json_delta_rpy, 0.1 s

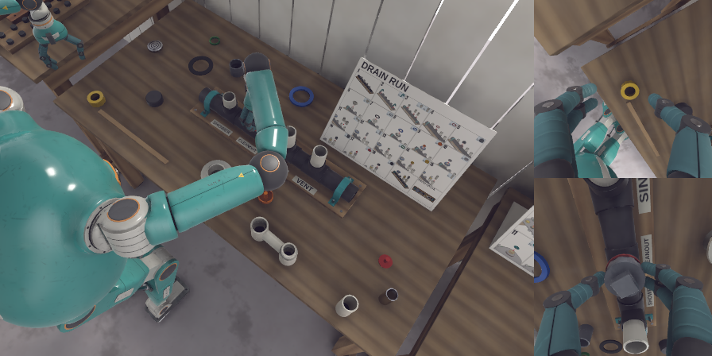R 599 -166 102, 0 0 -100, -99 11 0, 47, tips 0 -31 144, 12 32 146, -12 33 146. L 363 437 163, 0 -1 -100, 87 -50 0, 71, tips 0 45 145, 12 -44 146, -12 -44 147. Base. Camera 54 -629 1101, 36 28 -89, 62 -78 1

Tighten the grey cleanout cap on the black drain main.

{"right": {"rotation": {"roll": 0.1, "pitch": -0.1, "yaw": -11.1}, "grip": 0.25}}
